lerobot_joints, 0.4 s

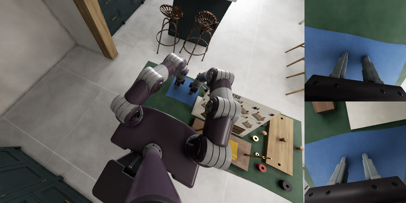R joints -10 71 16 62 0 31 -80, 532 -103 13, 0 0 -100, -100 -1 0, 38. L joints -18 73 16 58 0 33 -72, 530 39 13, 0 0 -100, 100 0 0, 38. Torso joints 806. Base. Camera -7 25 855, 32 16 -93, 45 -89 0
{"right_j1.pos": -10.3, "right_j2.pos": 71.0, "right_j3.pos": 16.4, "right_j4.pos": 62.0, "right_j5.pos": -0.1, "right_j6.pos": 30.7, "right_j7.pos": -80.0, "right_grip.pos": 40, "left_j1.pos": -17.8, "left_j2.pos": 73.1, "left_j3.pos": 15.6, "left_j4.pos": 57.6, "left_j5.pos": -0.1, "left_j6.pos": 33.3, "left_j7.pos": -72.0, "left_grip.pos": 40, "t1.pos": 805.7, "forward.pos": 0.0, "left.pos": 0.0, "turn_left.pos": 0.0}

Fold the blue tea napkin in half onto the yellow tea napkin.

{"right_j1.pos": -10.3, "right_j2.pos": 72.0, "right_j3.pos": 16.1, "right_j4.pos": 61.1, "right_j5.pos": 0.1, "right_j6.pos": 31.1, "right_j7.pos": -80.1, "right_grip.pos": 33, "left_j1.pos": -17.8, "left_j2.pos": 74.1, "left_j3.pos": 15.3, "left_j4.pos": 56.7, "left_j5.pos": -0.1, "left_j6.pos": 33.6, "left_j7.pos": -72.1, "left_grip.pos": 32, "t1.pos": 805.2, "forward.pos": 0.0, "left.pos": 0.0, "turn_left.pos": 0.0}
